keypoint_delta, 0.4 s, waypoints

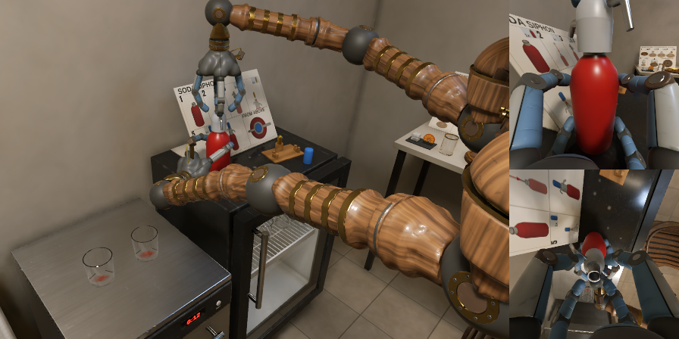R -88 458 1135, 0 100 0, 17 0 -99, 60, tips 0 -40 179, 39 1 179, 0 40 179, -40 0 179. L -90 633 1130, 46 0 89, 63 -71 -33, 114, tips 0 68 179, 67 0 179, 2 -66 179, -67 1 179. Base. Camera 724, 3 52 86, 100 -6 0

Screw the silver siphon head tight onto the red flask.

R501500500459500488539501514t500500500i500500500m500500500r500500500 L500501500490511504509489495t501492499i488507498m493510498r509492499 B500500500
